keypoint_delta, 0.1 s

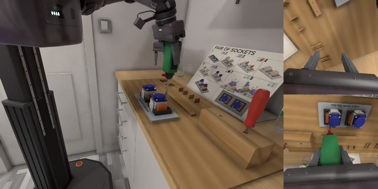R 111 84 504, 31 94 15, -43 0 90, 42. L 126 166 824, 2 100 9, -97 0 23, 60. Base. Camera 317, 2 41 91, 100 -5 0

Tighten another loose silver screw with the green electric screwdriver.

R503501495495500522492500497 L500500500 B500500500
